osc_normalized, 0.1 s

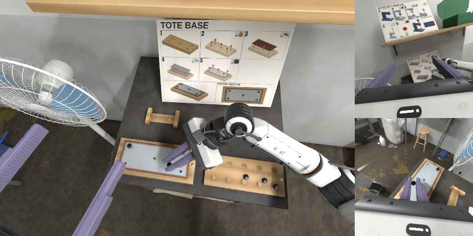R 501 40 102, -1 72 -69, 100 1 0, 15. L 488 148 424, 75 -65 -7, -66 -75 -7, 128. Base. Camera 364 10 691, 42 -6 -90, -31 -95 -8

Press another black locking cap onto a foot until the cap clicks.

[0.058, 0.126, -0.009, -0.005, 0.011, -0.052, 1.00, 0.000, 0.000, 0.000, 0.000, 0.000, 0.000, -1.00, 0.000, 0.000, 0.000]
